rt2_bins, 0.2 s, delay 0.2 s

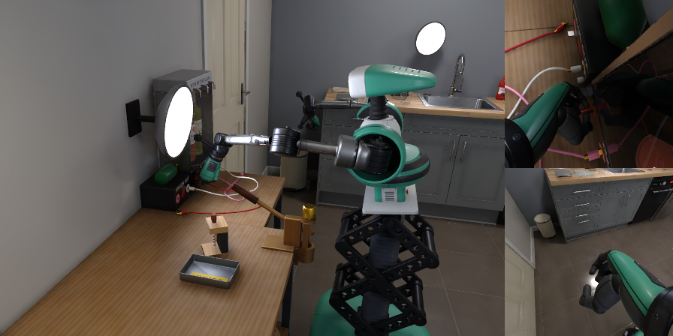R 434 -567 120, 48 -22 -85, -58 -80 -12, 12, tips 17 28 106, 17 66 108, 7 43 74, -10 40 66, -21 39 59. L 749 85 41, 60 -44 -67, 11 -79 61, 0, tips 13 -40 104, 18 -62 108, 7 -45 63, -10 -43 55, -22 -42 50. Base. Camera 57 1524 720, 28 -89 -37, -95 -31 2

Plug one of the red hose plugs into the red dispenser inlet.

0 128 128 128 128 128 128 223 128 128 128 128 128 128 128 128 128 128 128 128 128 128 128 128 127 128 128 128 128 254 128 128 127 128 128 128 128 128 128 128 128 128 128 128 128 128 128 128
